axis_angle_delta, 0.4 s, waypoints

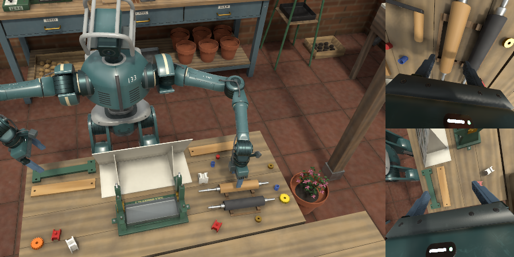R 379 -325 314, 0 43 -90, 100 -1 0, 101. L 483 456 93, 0 -1 -100, 100 -6 0, 68. Base. Camera 1301 -16 1372, -66 20 -73, 24 97 5

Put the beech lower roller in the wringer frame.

right position: 0.0 0.0 0.0
left position: 0.2 1.8 -6.9; rotation: 0.72 0.60 -0.34 0.7
base: 0.0 0.0 0.0
